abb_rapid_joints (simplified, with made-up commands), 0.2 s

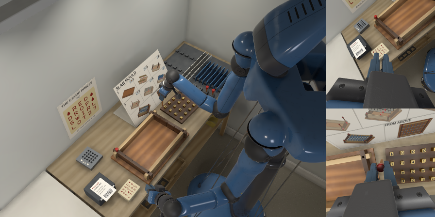R joints 24 1 119 -3 -105 10, 437 -385 171, 22 -15 -96, -57 -82 0, 18. L joints 26 2 117 52 -101 -97, 489 222 242, 44 -65 -62, -88 -18 -45, 10. Torso joints 806. Base. Camera 436 804 1580, 0 -62 -79, -100 -2 2
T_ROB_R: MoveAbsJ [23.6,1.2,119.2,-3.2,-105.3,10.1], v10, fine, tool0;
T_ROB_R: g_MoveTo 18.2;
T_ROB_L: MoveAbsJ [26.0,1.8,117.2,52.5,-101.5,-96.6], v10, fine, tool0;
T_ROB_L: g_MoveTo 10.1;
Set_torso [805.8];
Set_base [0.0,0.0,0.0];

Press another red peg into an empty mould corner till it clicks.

T_ROB_R: MoveAbsJ [17.2,4.7,114.9,-4.6,-104.8,16.0], v300, fine, tool0;
T_ROB_R: g_MoveTo 0.0;
